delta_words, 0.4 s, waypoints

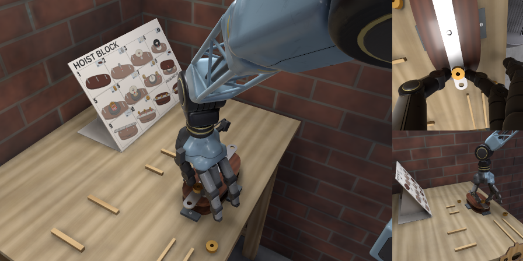R 14 611 546, -1 100 1, 70 1 -71, 24, tips 0 -24 176, 30 95 176, 0 23 178, -30 94 176. Camera 688, 1 63 78, 100 -2 0

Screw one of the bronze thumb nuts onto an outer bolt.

R right 1 down 1 near 1 tipaway 1 ccw 40 open 6t500496500i500500500m500504500r500501500
